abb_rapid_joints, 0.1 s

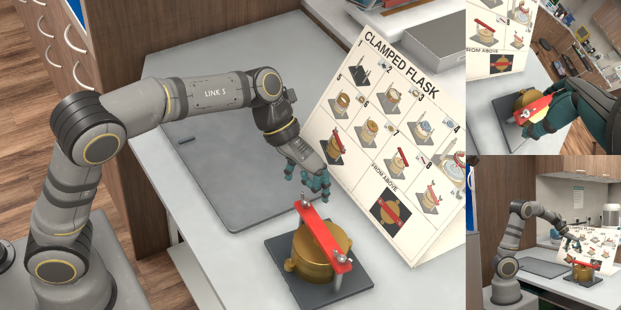R joints 23 13 30 98 -47 67 93, 502 -74 162, 2 0 -100, 35 -94 1, 48, tips 12 -2 104, 13 81 106, 6 36 62. Torso joints 530. Base. Camera 27 -698 1038, 32 62 -72, 89 -46 0
MoveAbsJ [23.3,13.0,29.8,97.8,-46.7,66.5,92.6], vmax, fine, tool0;
g_MoveTo 48.0;
Set_thumb [12.5,-1.8,104.4];
Set_index [13.0,81.1,105.6];
Set_middle [5.6,36.4,61.8];
Set_torso [529.6];
Set_base [0.0,0.0,0.0];

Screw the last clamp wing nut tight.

MoveAbsJ [24.9,6.1,30.0,98.2,-41.5,69.5,86.9], vmax, fine, tool0;
g_MoveTo 47.9;
Set_thumb [12.5,-1.6,104.4];
Set_index [13.0,80.8,105.5];
